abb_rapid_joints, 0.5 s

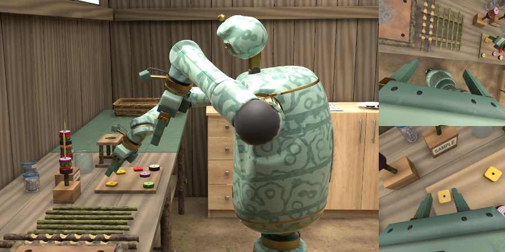R joints 94 39 -102 104 -161 86 65, 598 -196 74, 57 -13 -81, -22 -97 -1, 48. L joints -9 96 59 139 -99 105 22, 349 286 327, 37 -23 -90, -8 -97 21, 110. Torso joints 271. Base. Camera 180 1533 586, 7 -98 -19, -100 -7 -1
T_ROB_R: MoveAbsJ [94.2,38.9,-101.7,104.2,-160.8,86.3,65.1], vmax, fine, tool0;
T_ROB_R: g_MoveTo 48.0;
T_ROB_L: MoveAbsJ [-8.9,96.1,59.1,138.9,-99.3,105.2,22.0], vmax, fine, tool0;
T_ROB_L: g_MoveTo 110.0;
Set_torso [271.4];
Set_base [0.0,0.0,0.0];

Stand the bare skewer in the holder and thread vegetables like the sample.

T_ROB_R: MoveAbsJ [90.2,37.2,-103.3,99.8,-162.8,81.5,68.1], vmax, fine, tool0;
T_ROB_R: g_MoveTo 47.0;
T_ROB_L: MoveAbsJ [-9.0,96.0,58.9,139.0,-99.4,105.1,22.0], vmax, fine, tool0;
Set_torso [272.5];
Set_base [0.0,0.1,0.0];
